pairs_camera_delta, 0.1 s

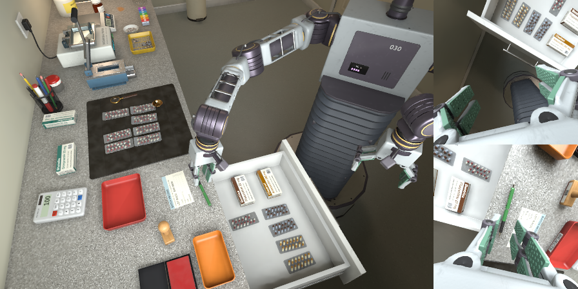R -50 95 849, -16 67 73, -90 20 -38, 30. L 458 80 770, 1 62 78, -88 -36 30, 112. Camera 940, -1 -62 -78

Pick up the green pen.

R: position x=-1 y=+11 z=+12 rotation rx=+0.7 ry=-0.5 rz=-0.9 grip=-3 | L: position x=+0 y=+0 z=+0 rotation rx=+0.0 ry=-0.1 rz=+0.0
